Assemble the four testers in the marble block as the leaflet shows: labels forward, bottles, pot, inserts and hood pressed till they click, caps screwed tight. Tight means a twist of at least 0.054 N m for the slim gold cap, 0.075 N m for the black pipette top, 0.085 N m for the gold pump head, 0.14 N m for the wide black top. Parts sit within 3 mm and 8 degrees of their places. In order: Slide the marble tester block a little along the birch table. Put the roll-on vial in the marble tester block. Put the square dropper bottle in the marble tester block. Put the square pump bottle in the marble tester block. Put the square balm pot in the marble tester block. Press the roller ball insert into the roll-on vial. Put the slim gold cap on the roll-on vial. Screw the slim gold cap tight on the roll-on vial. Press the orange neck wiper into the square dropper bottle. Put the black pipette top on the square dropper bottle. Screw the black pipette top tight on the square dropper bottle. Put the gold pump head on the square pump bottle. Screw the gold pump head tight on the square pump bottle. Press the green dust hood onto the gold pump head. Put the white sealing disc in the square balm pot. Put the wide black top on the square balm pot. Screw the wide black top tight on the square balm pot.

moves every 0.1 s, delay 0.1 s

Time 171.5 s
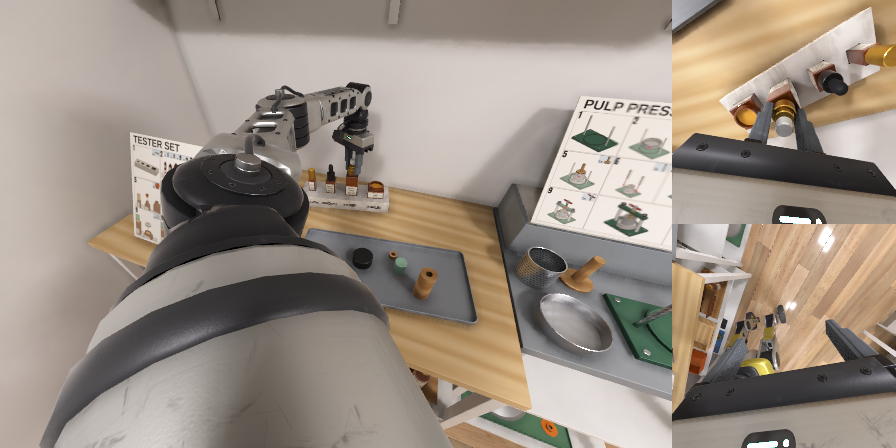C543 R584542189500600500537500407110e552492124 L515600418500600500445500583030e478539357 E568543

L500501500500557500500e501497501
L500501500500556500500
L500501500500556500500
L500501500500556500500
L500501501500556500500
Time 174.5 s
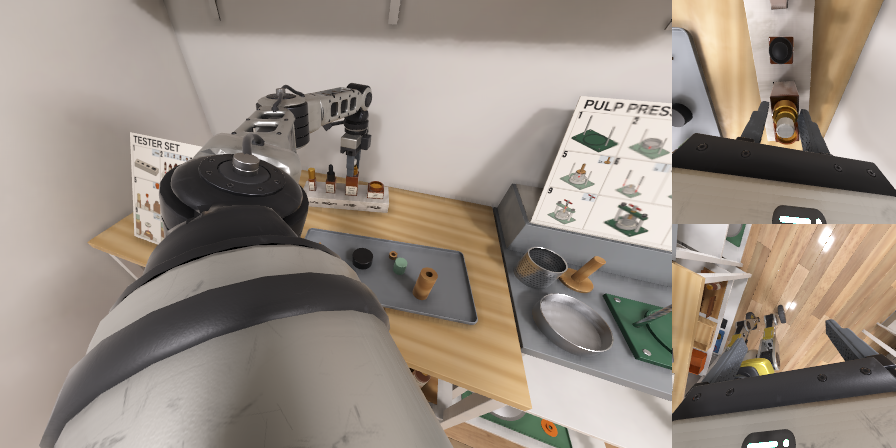C543 R584542189500600500537500407110e552492124 L515600418499600500531501595041e478539357 E568543

L500500500500443500500
L500500500500444500500
L500500500500444500500
L500500500500443500500
L500500500500443500500
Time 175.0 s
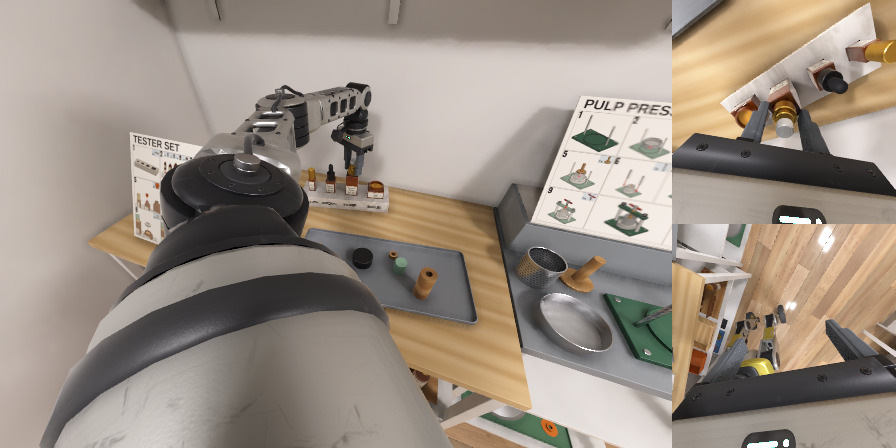C543 R584542189500600500537500407110e552492124 L515600418500600499431501572041e478539357 E568543

L500500500500444500500
L500500500500444500500e498496500
L500500500500443500500
L500499500500443500500
L500500500500444500500
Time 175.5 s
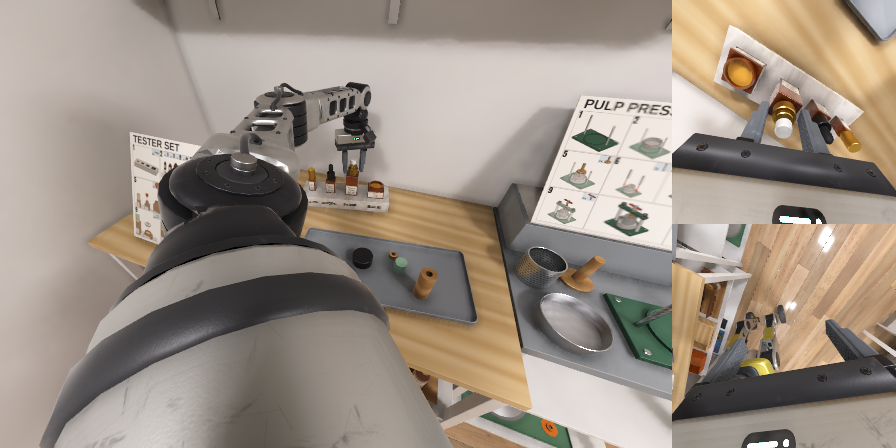C543 R584542189500600500537500407110e552492124 L515600418501600500404501473041e477538357 E568543

L500500500500444500500
L500500500500443500500
L499500500500443500500
L499500500500444501500
L500499500500444500500
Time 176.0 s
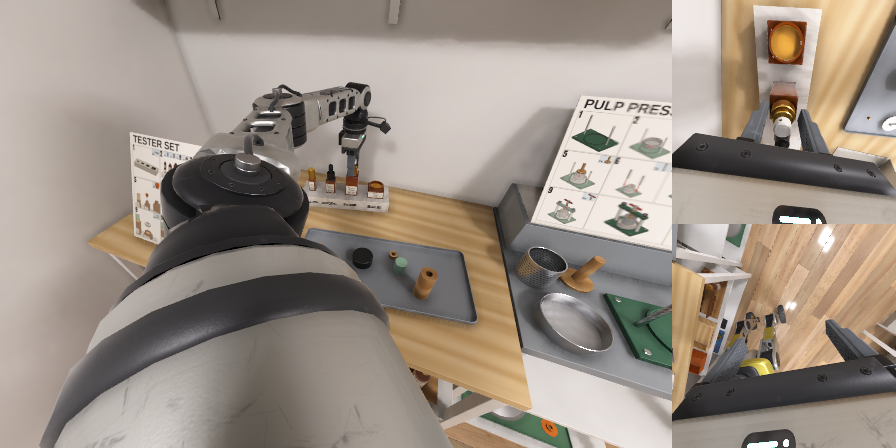C543 R584542189500600500537500407110e552492124 L515599418500600500478501402041e476539357 E568543

L501500500500444500500
L500500500500449500500e500497500
L500500500500458500500
L500500500500475500500
L500500500
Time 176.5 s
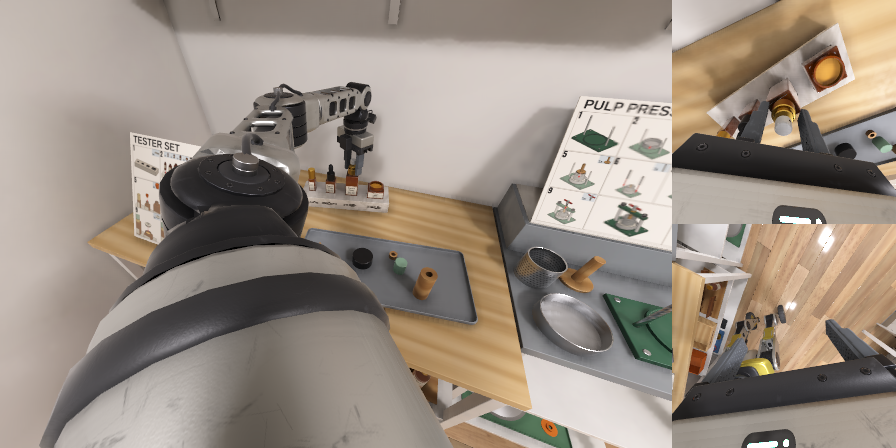C543 R584542189500600500537500407110e552492124 L515600418500600500564500423041e477539357 E568543

hold
hold
L500500500500500500460
L500500500500500500460
L500500500500500500463
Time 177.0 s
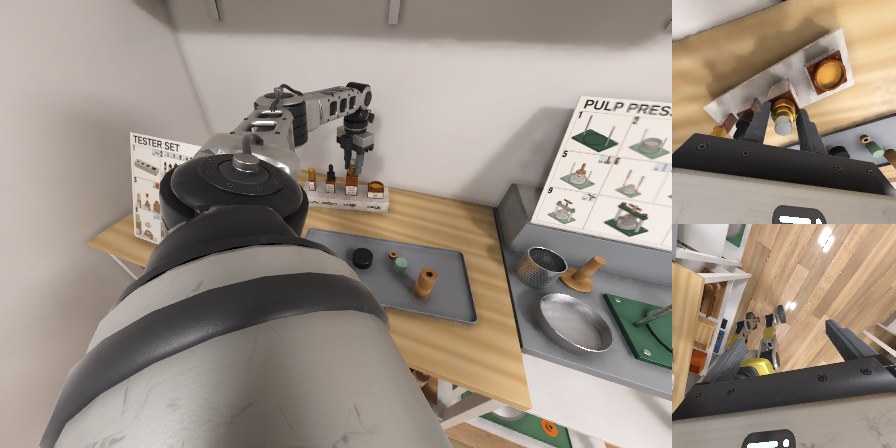C543 R584542189500600500537500407110e552492124 L515599418500600500566500425031e477539357 E568543

hold
L500500500500503500500
L500501500500518500500
L500501500500535500500
L500501500500547500500
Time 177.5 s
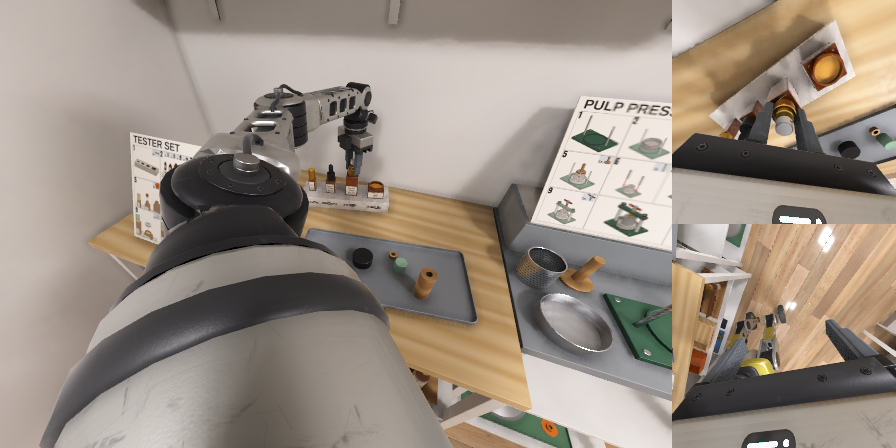C543 R584542189500600500537500407110e552492124 L515599418500600500551500414030e477539357 E568543

L500501500500554500500
L500501500500556500500
L500501500500556500500
L500501500500557500500
L501501500500557500500
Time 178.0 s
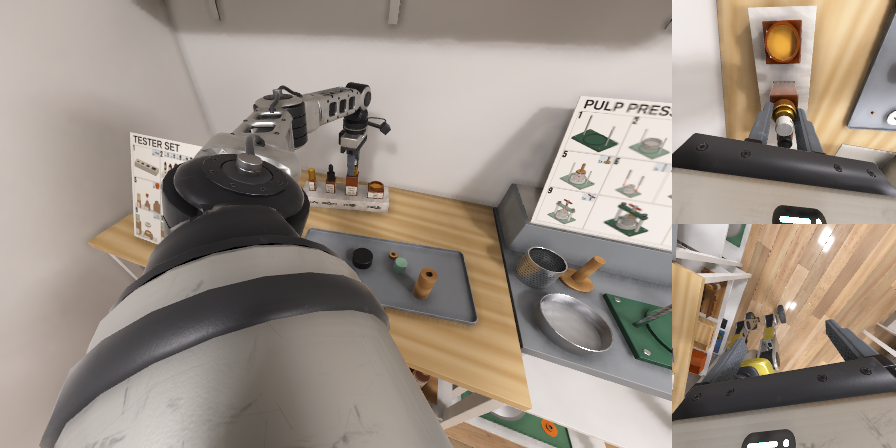C543 R584542189500600500537500407110e552492124 L515600418500600500452500412030e477539357 E568543

L501501500500556500500e501498500
L501501500500556500500
L500501500500557500500
L500501500500557499500
L500501500499557499500
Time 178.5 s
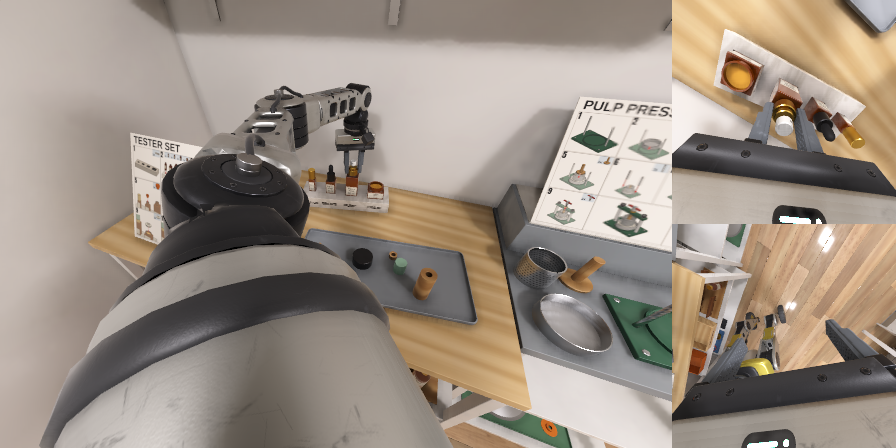C543 R584543189500600500537500407110e552492124 L515600418500600500400500501030e477539357 E568543

L501501500500557500500
L501501500500557500500
L500501500499556500500e501497499
L500501500499556500500
L500500500499557499500
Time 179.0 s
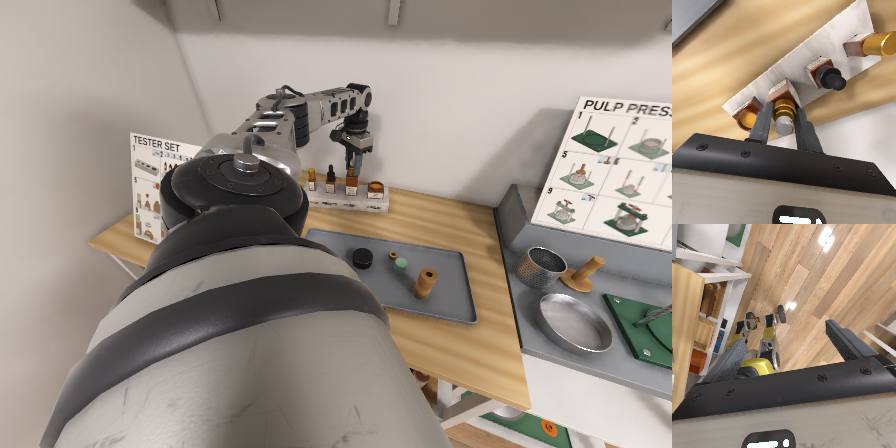C543 R584542189500600500537500407110e552492124 L515600418500600500453500588030e478539357 E568543

L500500499500557499500
L500501499500556500500
L500501500499556500500
L500500500499557500500
L500500500500557500500
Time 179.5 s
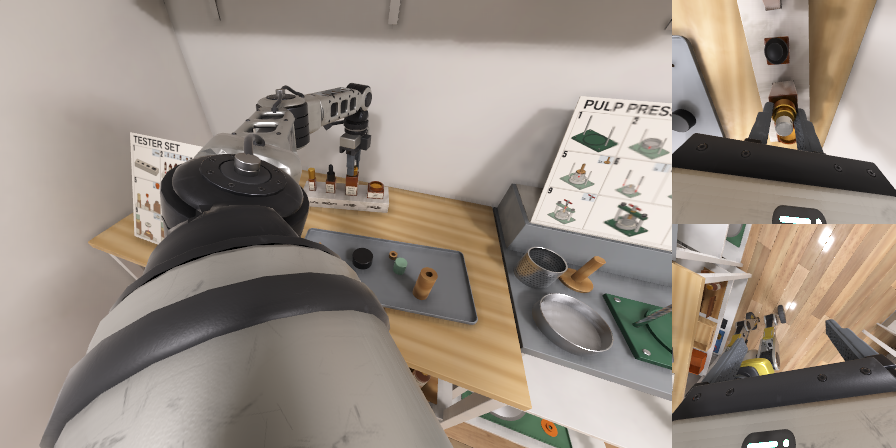C543 R584542189500600500537500407110e552492124 L515600418500600500556500583030e478539357 E568543

L500501500500557500500
L500501500500556500500
L500501500500555500500e500498501
L500501500500551500500
L500501500500543500500
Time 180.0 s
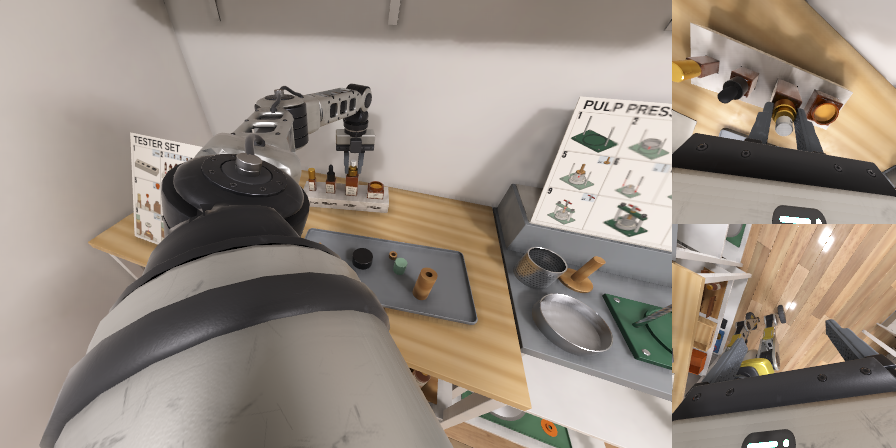C543 R584543189500600500537500407110e552492124 L515601418500600500600500491030e477539357 E568543

L500500500500525500500
hold
L500500500500501500500
hold
L500500500500500500511
hold
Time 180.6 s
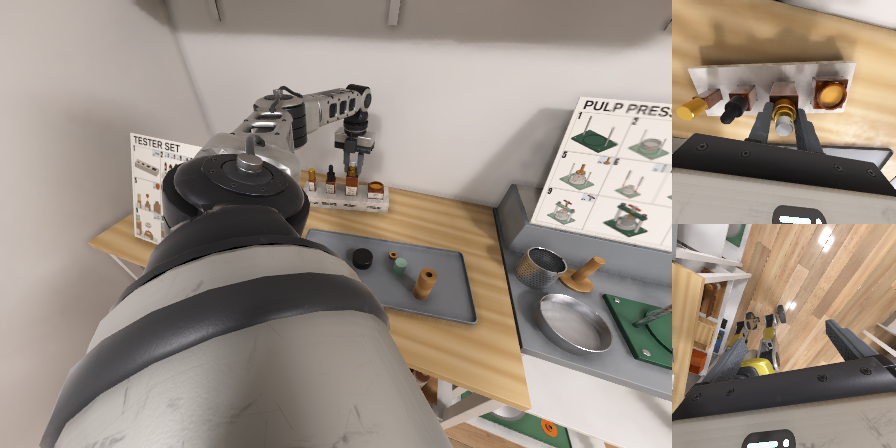C543 R584543189500600500537500407110e552492124 L515601418500600501592500461030e477539357 E568543

hold
hold
L500500500500497500500
L500500500500485500500
L500500500500471500500
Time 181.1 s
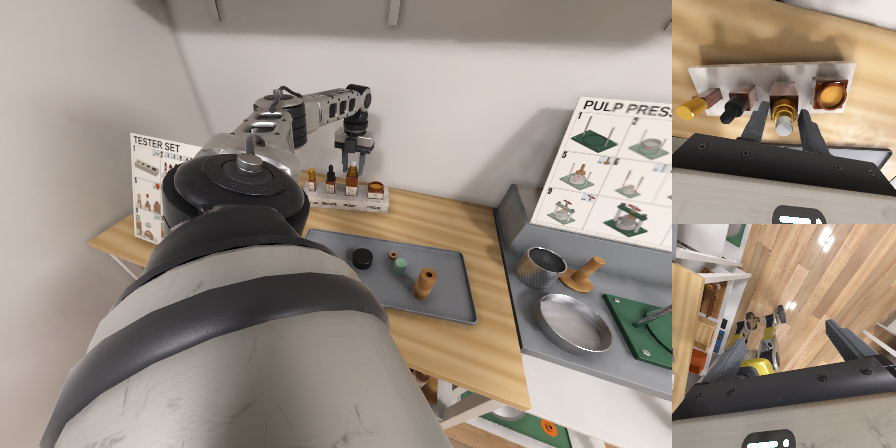C543 R584543189500600500537500407110e552492124 L515601418500600501593500463041e477539357 E568543

L500500500500461500500
L500500500500455500500
L500500500500453500500
L500501500499452500500e503497501
L500500500499452500500
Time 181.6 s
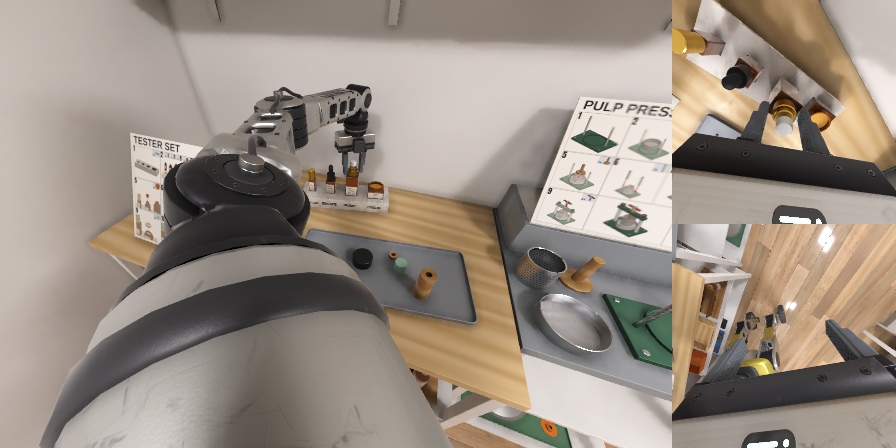C543 R584543189500600500537500407110e552492124 L515601418500600500594500535041e477540357 E568543

L500499500500453501500
L500500500500458501500
L500501500500465500500
L500500500500479500500
hold
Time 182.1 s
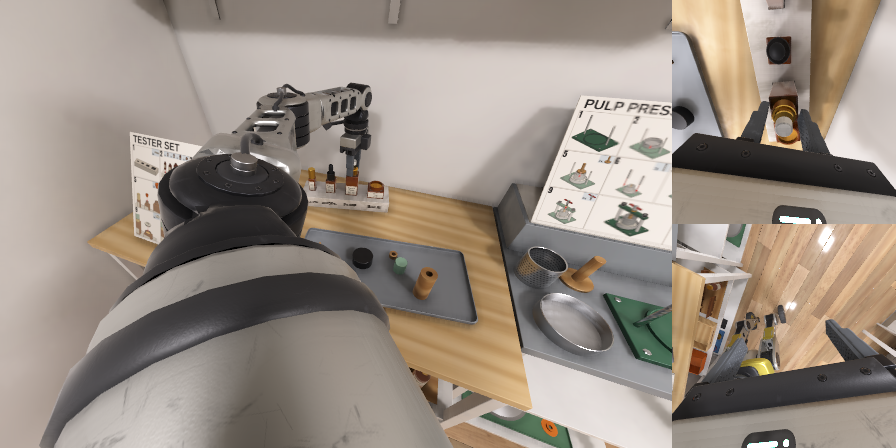C543 R584542189500600500537500407110e552492124 L515600418500600499539501592041e478539357 E568543

hold
hold
L500500500500500500460
hold
hold
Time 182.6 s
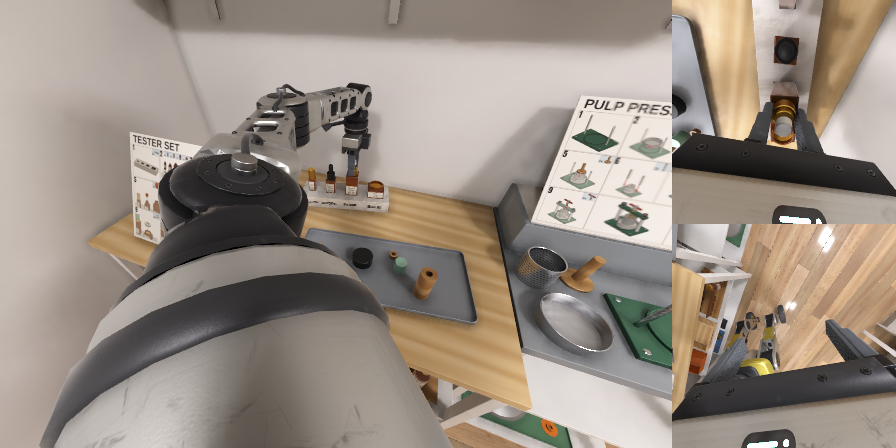C543 R584542189500600500537500407110e552492124 L515600418500600499533501595031e478539357 E568543

hold
L500500500500508500500
L500500500500522500500
L500500500500534500500
L500500500500542500500
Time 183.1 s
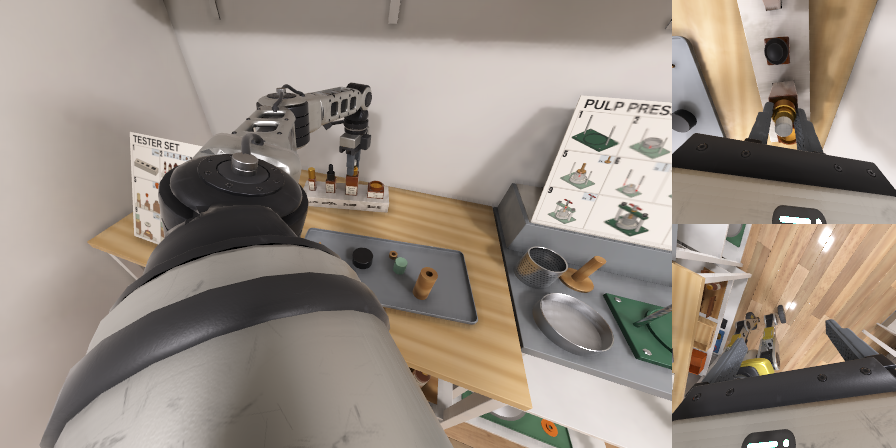C543 R584542189500600500537500407110e552492124 L515600418499600499553501585030e478539357 E568543

L500500500500545500500
L500500500500546499500
L500500500500546499500
L501500500500547500500
L501500500500545500500
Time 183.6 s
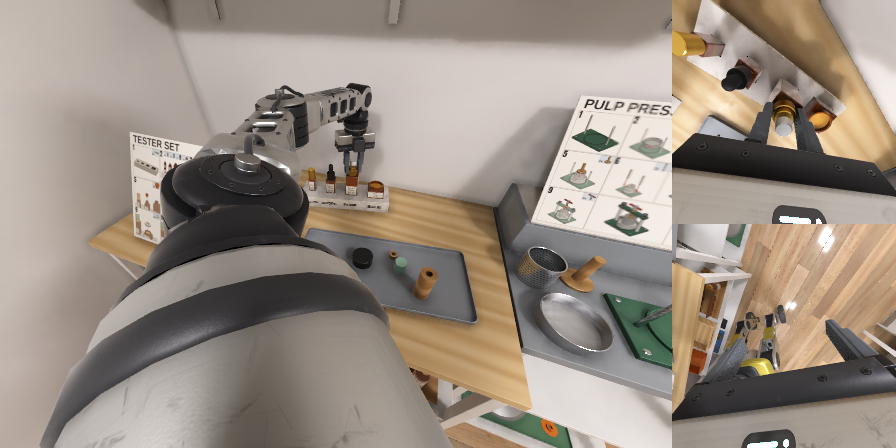C543 R584542189500600500537500407110e552492124 L515600418499600500599501516031e477539357 E568543

L500500500500540500500
L500500500500529500500e500496501
L500500500500515500500
hold
hold
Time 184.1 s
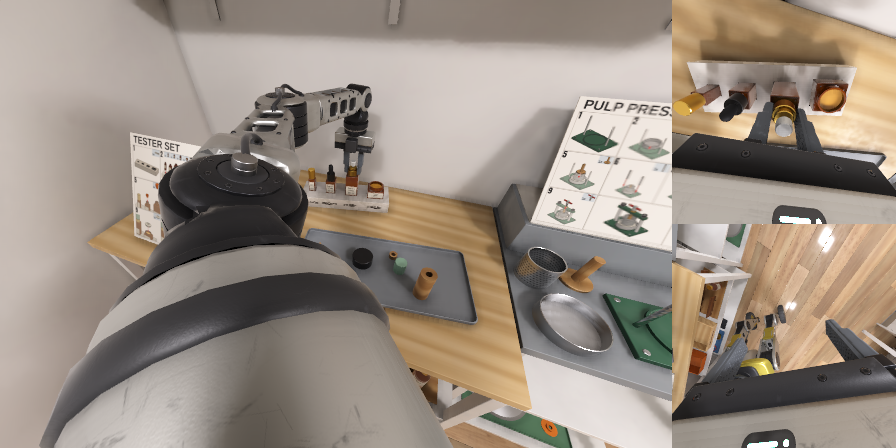C543 R584542189500600500537500407110e552492124 L515600418500600500594501467031e477539357 E568543

hold
L500500500500501500515
hold
hold
hold
L500493499
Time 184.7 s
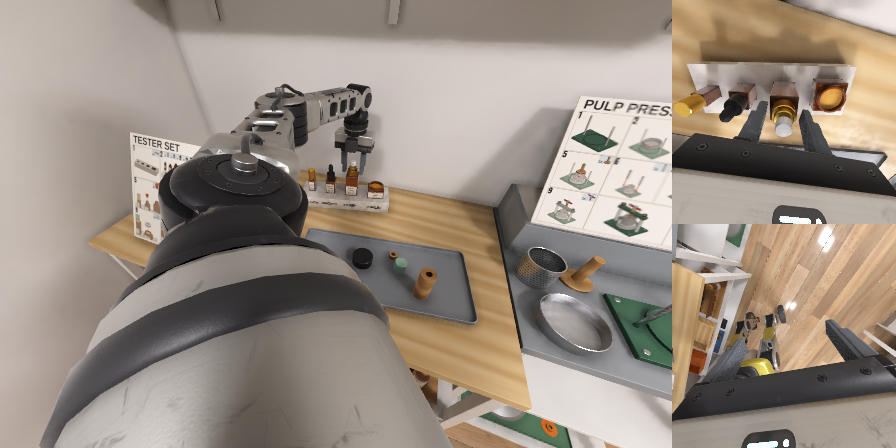C543 R584542189500600500537500407110e552492124 L515600418500600500594501466045e477539357 E568543

L500480499
L502465494500501500500
L506455485
L510464473500501500500
L515489459500502500500
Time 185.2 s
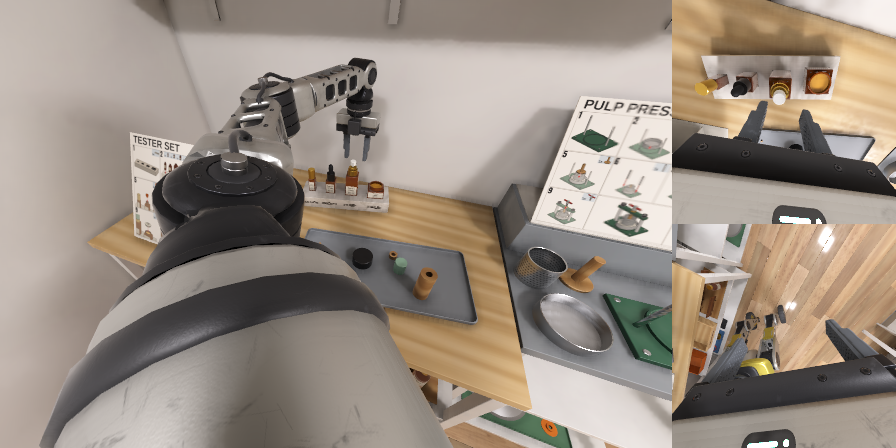C543 R584542189500600500537500407110e552492124 L517584413500600501594500465045e473535357 E568543

L518510450499503501500
L518522448
L518526449499502500500
L518527450499503499500
L519528449499503500500
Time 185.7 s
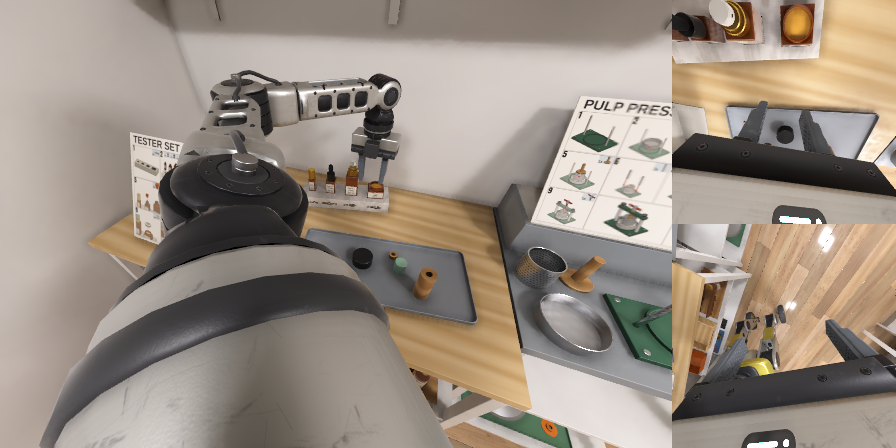C543 R584542189500600500537500407110e552492124 L526591387499600501592501460045e462533355 E568543

L518528449499502500500
L518527449499502500500
L518526450499502500500
L519526450500503500500
L518527451500503500500e521510504
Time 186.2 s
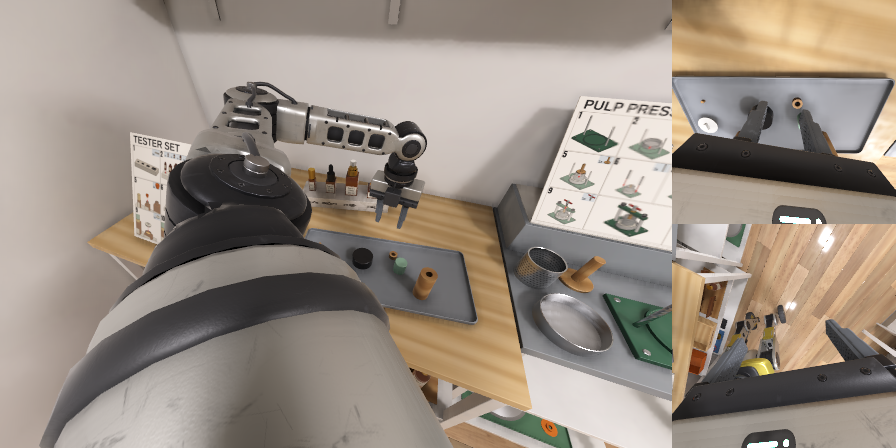C543 R584542189500600500537500407110e552492124 L536606359499600501590501456045e465536355 E568543

L515526458
L511521470499501499500
L506516482
L502508493
L500503499
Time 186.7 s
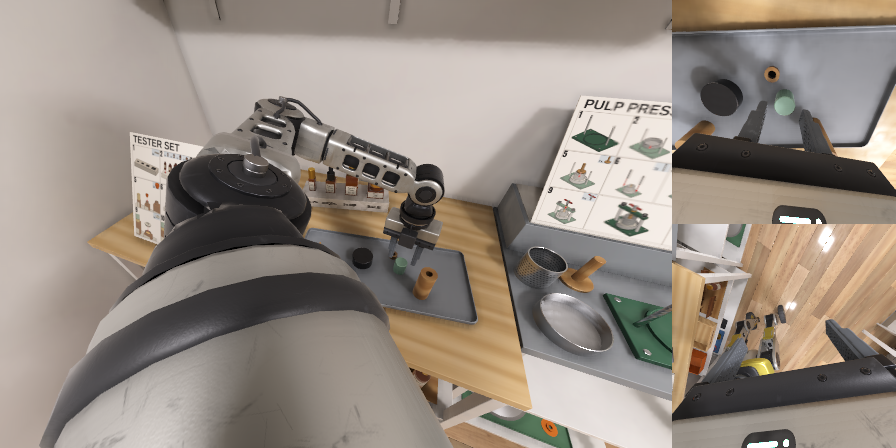C543 R584542189500600500537500407110e552492124 L542617342500600500589500454045e475541356 E568543

hold
hold
hold
L501506501
L501512502
L501514501
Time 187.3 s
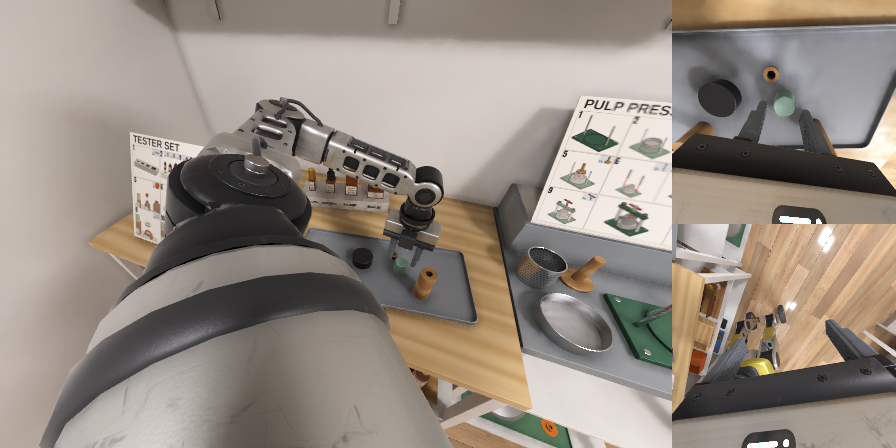C543 R584542189500600500537500407110e552492124 L542619342500600500589500454045e475542356 E568543

L500513500
L500509500
L500506500
L500503500
hold
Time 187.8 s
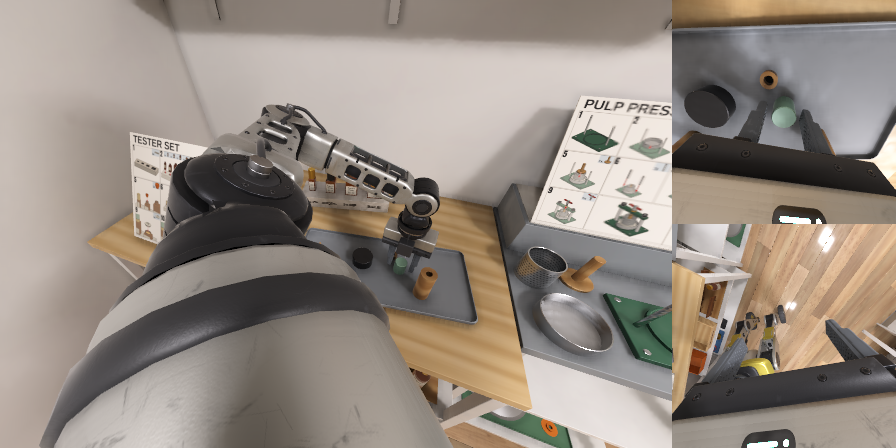C543 R584542189500600500537500407110e552492124 L542625342500600500589500454045e477544356 E568543

hold
L500500500500500500460
L500500500500500500460
L500500500500500500460
hold
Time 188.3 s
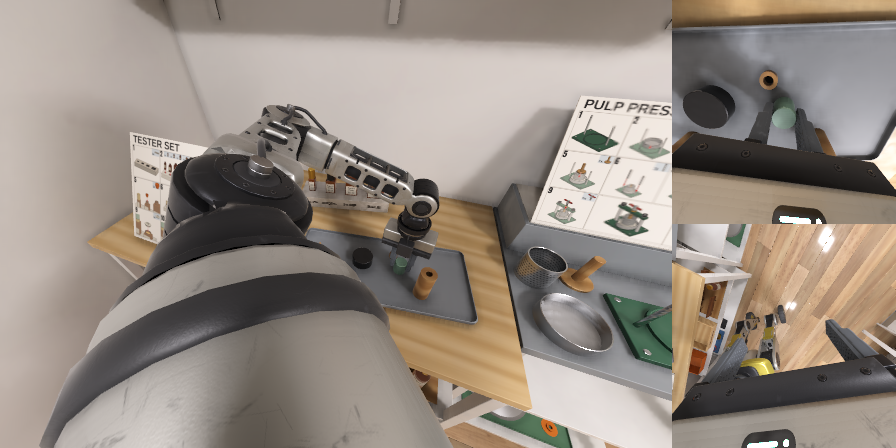C543 R584542189500600500537500407110e552492124 L542625342500600500589500454030e477544356 E568543

L500493502
L499482504
L495473514500495500500
L489470529500485500500
L485471540500477500500
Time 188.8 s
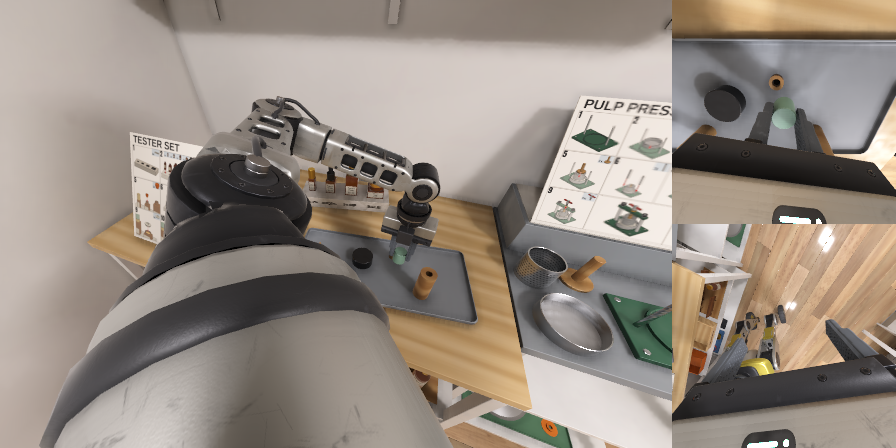C543 R584542189500600500537500407110e552492124 L541616347500600500591500459030e474541356 E568543

L483474544500475501500
L483475545500476501500
L483476545500476500500
L483476546501476500500
L483475546501476500500
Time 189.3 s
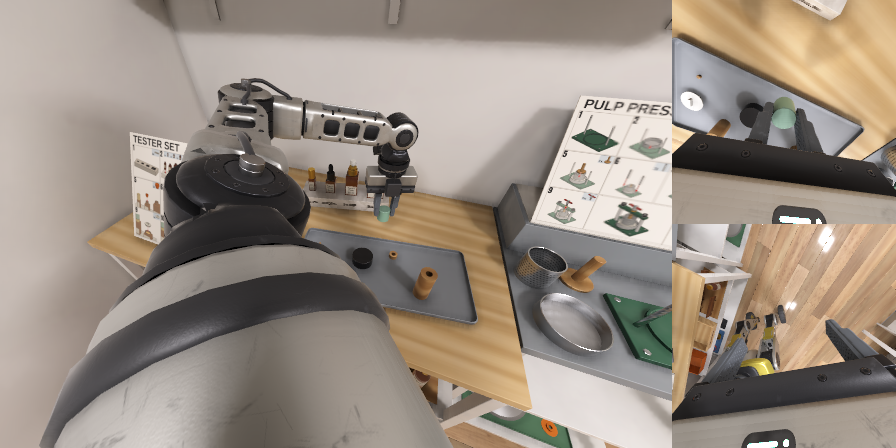C543 R584542189500600500537500407110e552492124 L532602371500600500600500505030e463535355 E568543

L484475545500476500500
L483476545500475500500
L483476545501476501500
L484476545501476501500
L484477546501476500500
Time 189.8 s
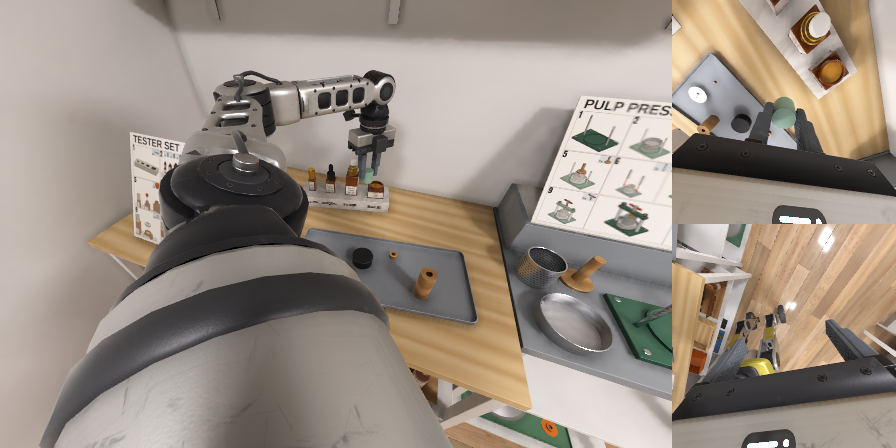C543 R584542189500600500537500407110e552492124 L523588397500600500587500550030e463534355 E568543

L483478547501476500500
L485486540500481501500e528497506
L490499529500489501500
L495505518
L498505508
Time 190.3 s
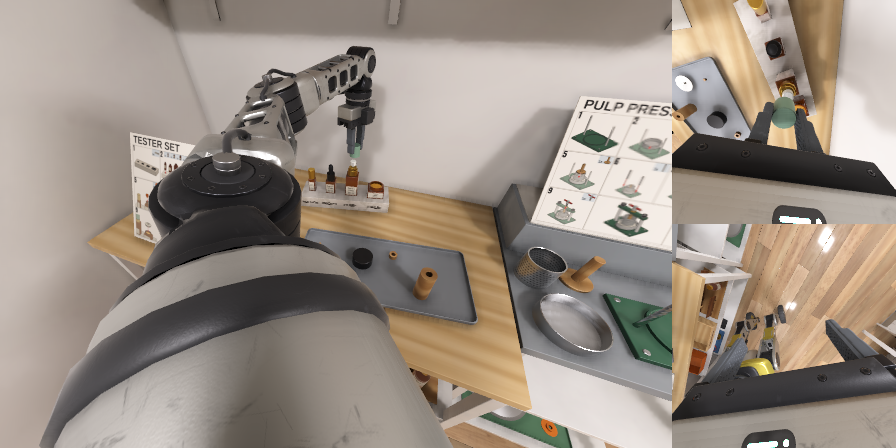C543 R584542189500600500537500407110e552492124 L515581417500600498565501576030e476534357 E568543

L500502502501500500500
hold
hold
hold
L499507501
L499513501
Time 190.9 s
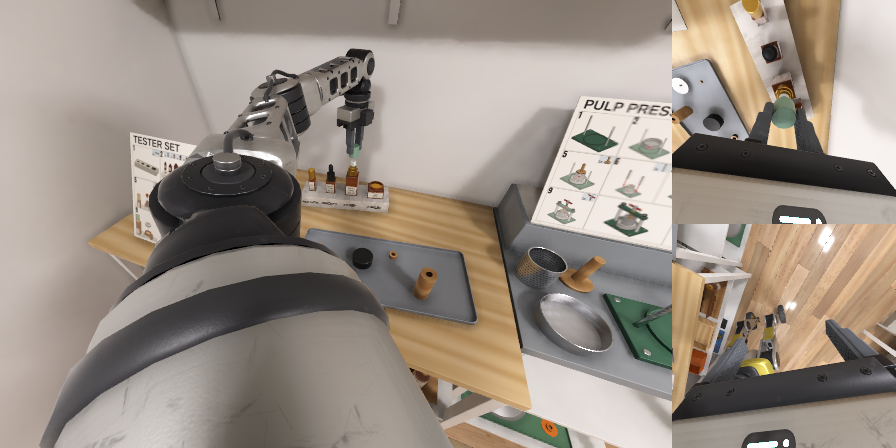C543 R584542189500600500537500407110e552492124 L515582418500600499565500576030e477534357 E568543

L500514501
L500514500
L500514500
L500513500
L500513500
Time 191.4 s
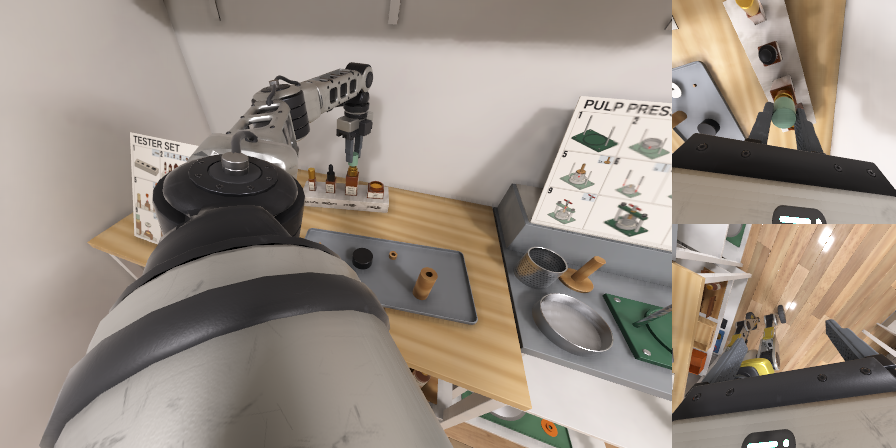C543 R584542189500600500537500407110e552492124 L514590418500600499565501576030e477536357 E568543

L500512500
L500513501
L500512501
L500512501
hold
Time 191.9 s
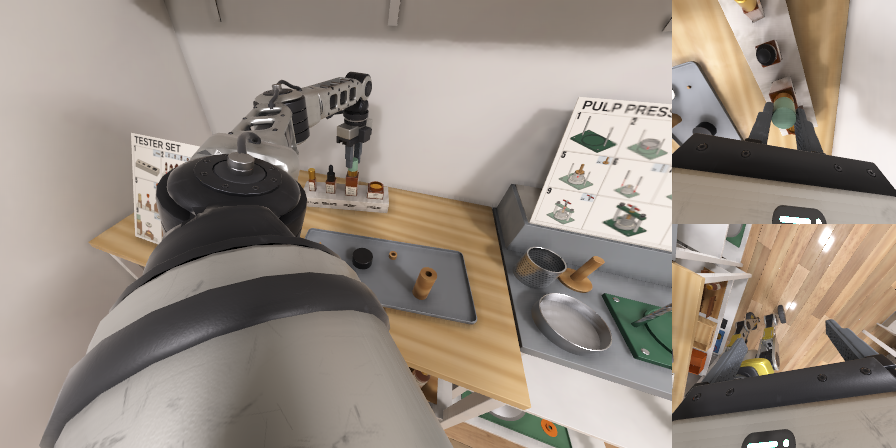C543 R584543189500600500537500407110e552492125 L515594419500600500565500576030e478538358 E568543

L500507501
L499502501
L499501501
hold
hold
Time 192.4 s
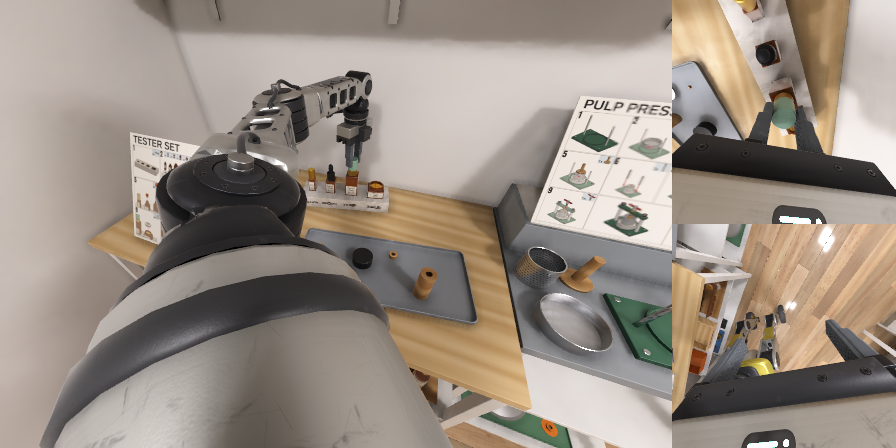C543 R584542189500600500537500407110e552492124 L515593418500600500565500576030e477537357 E568543

L499501500500500501512
hold
hold
L500500500
L501498500
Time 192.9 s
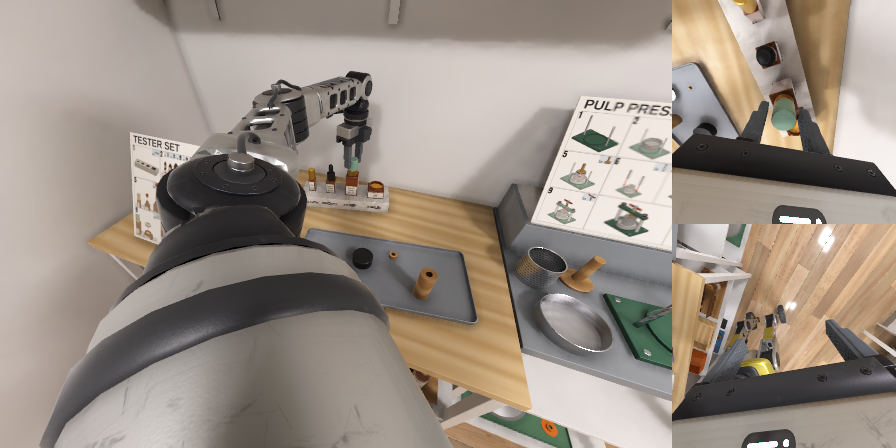C543 R584542189500600500537500407110e552492124 L514594418499600500565501576042e477537357 E568543

L500487499
L498476495
L492474483500503500500
L487480470500507500500
L482498462500511500500
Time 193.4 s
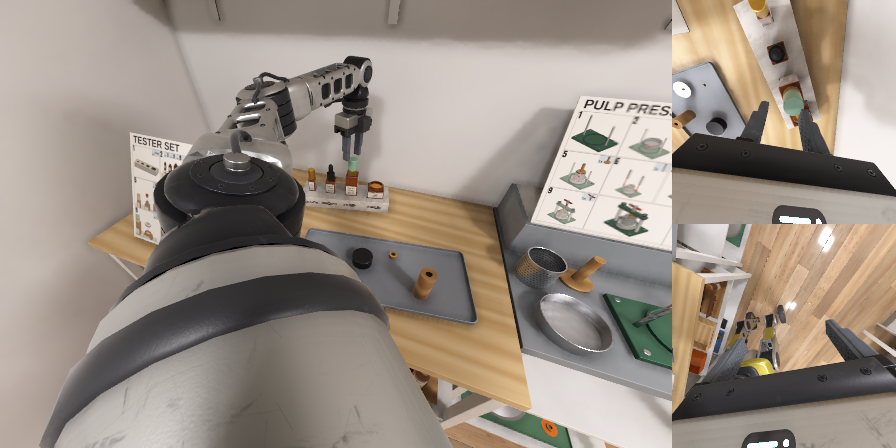C543 R584542189500600500537500407110e552492124 L512584413499600500568500574042e471535357 E568543

L481516457499516500500
L481525456499518500500
L481527456499518499500e463489483
L481528456499518499500
L482528457499519500500
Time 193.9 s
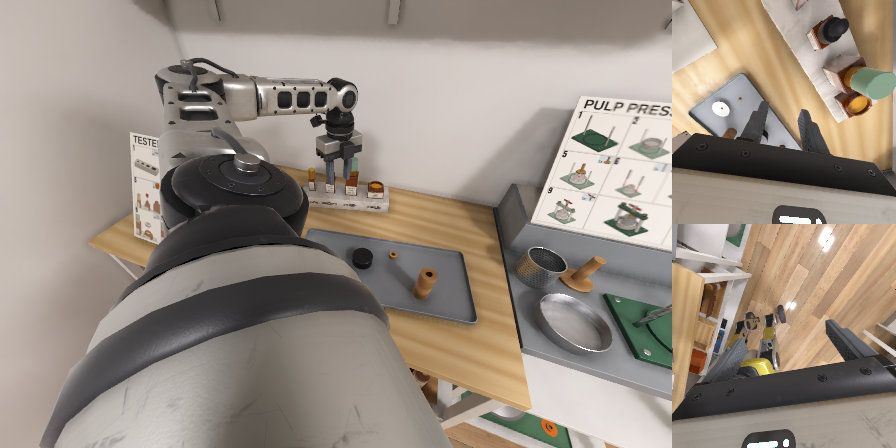C543 R584542189500600500537500407110e552492124 L502594390500600501587500550042e447528349 E568543

L481528457499519500500
L481527457499518500500
L481526457499518500500
L481526458499518500500
L482527459499518500500
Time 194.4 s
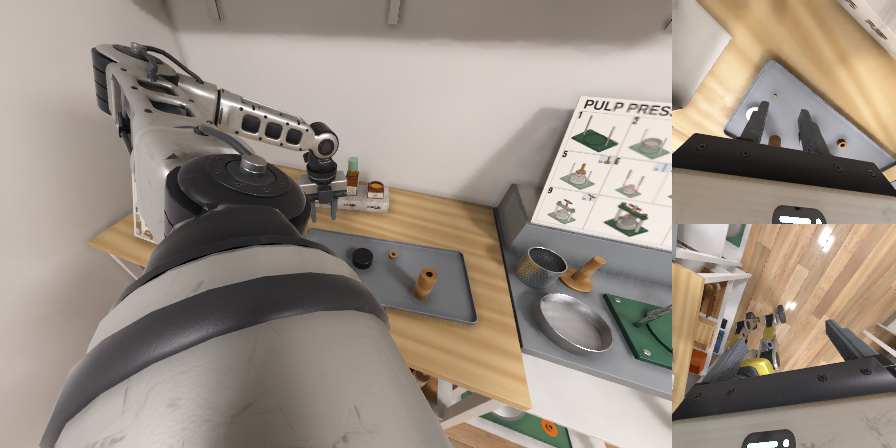C543 R584542189500600500537500407110e552492124 L491609367499600500599500517042e434522340 E568543

L483527461500517500500
L486524469500513500500e496498496
L491519480500508500500
L496511491500504500500
L499505497
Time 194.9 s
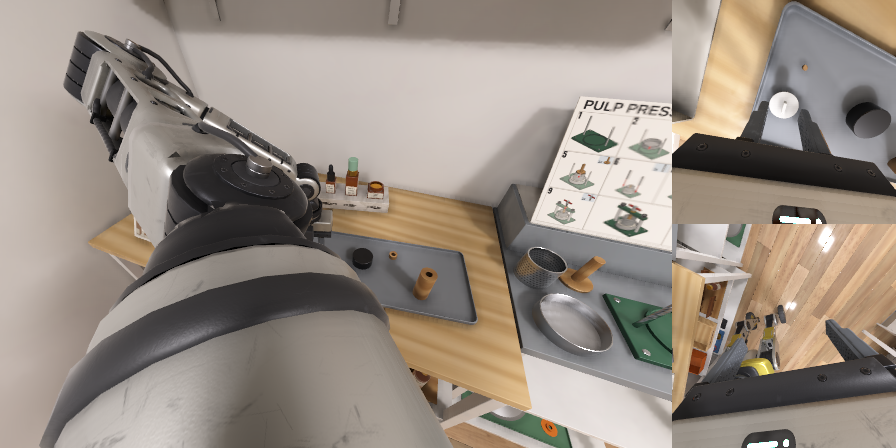C543 R584542189500600500537500407110e552492124 L484622350500600501600501492042e432519336 E568543

hold
hold
hold
L501506501500500500482
L501511500
L501510500
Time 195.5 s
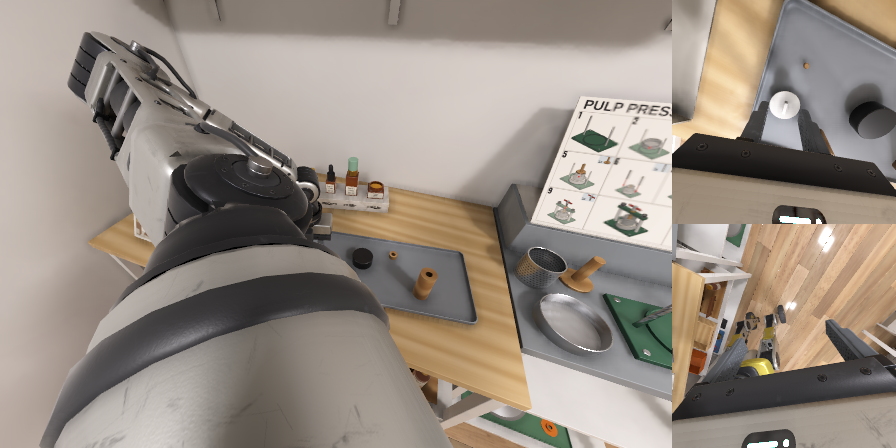C543 R584542189500600500537500407110e552492124 L484623350500600501600501492037e433520338 E568543

L501506500
L500503500
hold
hold
L500500500500500500476
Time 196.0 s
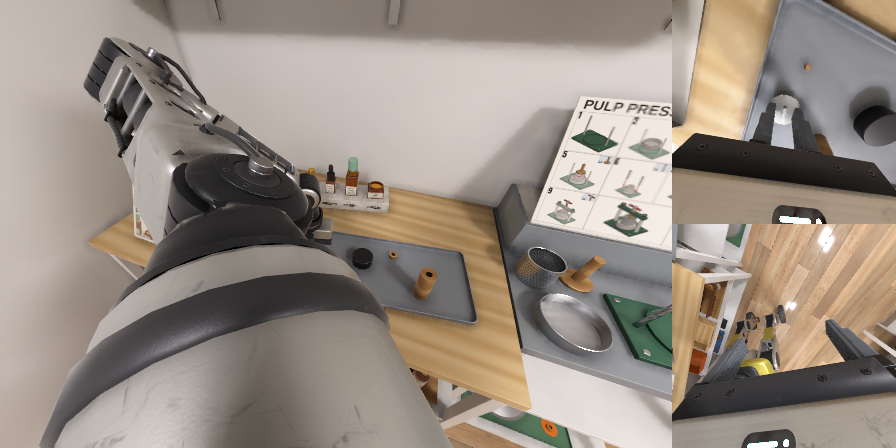C543 R584542189500600500537500407110e552492124 L484626350499600501600501492024e434521339 E568543

hold
hold
hold
L501499501500499500500
L504492505500498500500
L509484512500495500500
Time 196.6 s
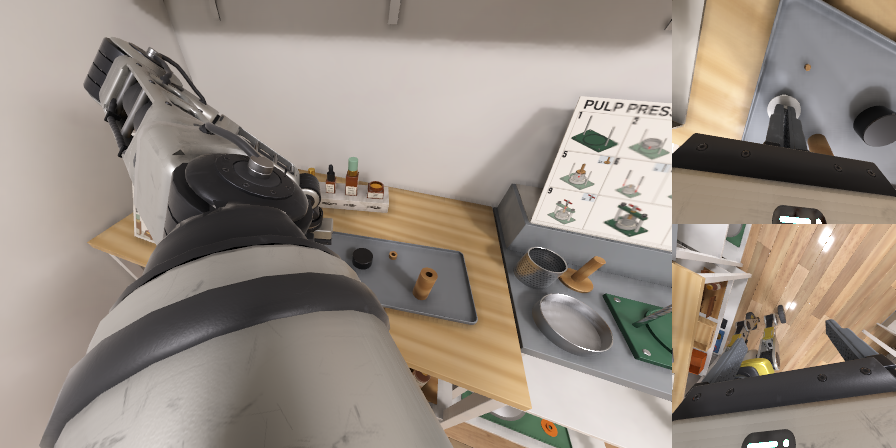C543 R584542189500600500537500407110e552492124 L485626350499600501600501492004e434521339 E568543

L519483526500489500500
L528485538500485500500
L533486543500483500500
L534486544500482500500
L534486544500482500500
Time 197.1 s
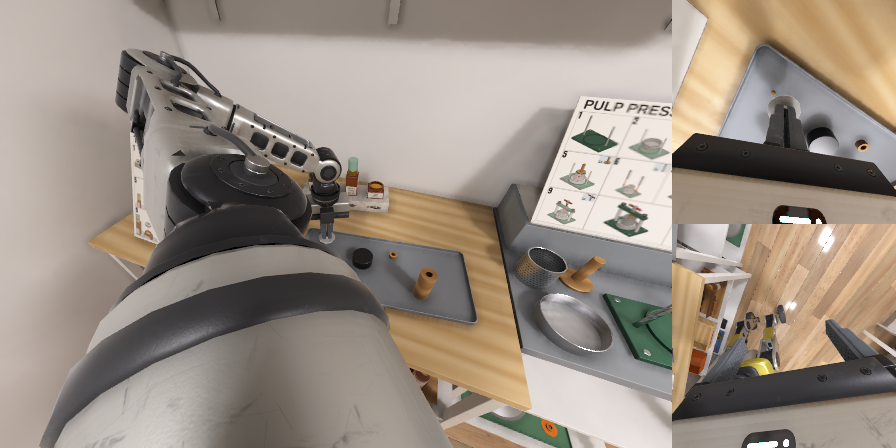C543 R584542189500600500537500407110e552492124 L496618366499600500599501514004e439525344 E568543

L533486544500482500500
L533486544501482500500
L533486544501482500500
L533486544501482500500
L533487543501482500500
